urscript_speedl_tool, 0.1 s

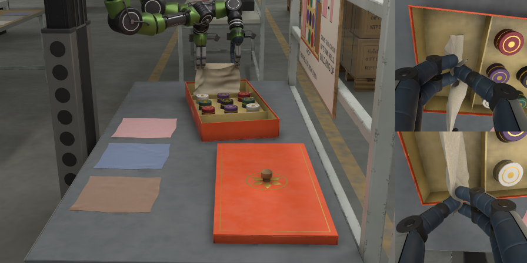R 2 511 2251, 0 100 -1, 12 -1 -99, 0, tips 0 -9 145, 12 1 147, -12 2 146. L 158 511 2271, 0 100 0, 12 0 -99, 0, tips 0 0 143, 12 -12 145, -12 -11 145. Base. Camera 1480, -1 34 94, 100 2 0

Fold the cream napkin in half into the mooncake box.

speedl(in_tool([0.001, -0.039, 0.031, 0.00, 0.00, 0.00]), a=5) # right
rq_move(255) # right
set_thumb([0.000, 0.000, 0.000]) # right
set_index([0.000, 0.000, 0.000]) # right
set_middle([0.000, 0.000, 0.000]) # right
speedl(in_tool([-0.001, -0.039, 0.043, 0.00, 0.00, 0.00]), a=5) # left
rq_move(255) # left
set_thumb([0.000, 0.000, 0.000]) # left
set_index([0.000, 0.000, 0.000]) # left
set_middle([0.000, 0.000, 0.000]) # left
set_base([0.000, 0.000, 0.00])
